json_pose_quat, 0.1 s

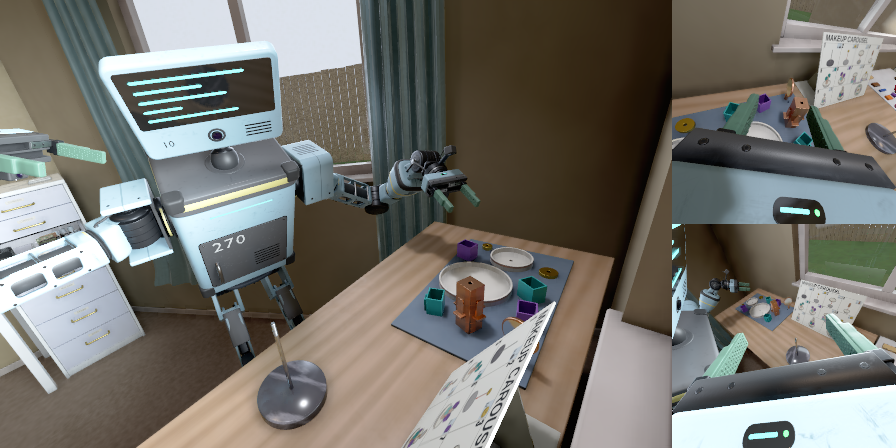R 344 -264 547, 48 81 -34, 87 -49 6, 110. L 479 493 270, 88 -28 -38, -29 -96 3, 68. Base. Camera 965 -141 589, -81 42 -40, 51 85 -14
{"right": {"position": [0.344, -0.264, 0.547], "rotation": [0.267, -0.698, -0.429, -0.508], "gripper": 0.110}, "left": {"position": [0.479, 0.493, 0.270], "rotation": [0.096, 0.822, -0.113, 0.550], "gripper": 0.068}, "base": [0.000, 0.000, 0.000]}

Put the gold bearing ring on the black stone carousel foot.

{"left": {"position": [0.502, 0.534, 0.248], "rotation": [0.059, 0.846, -0.048, 0.528]}}
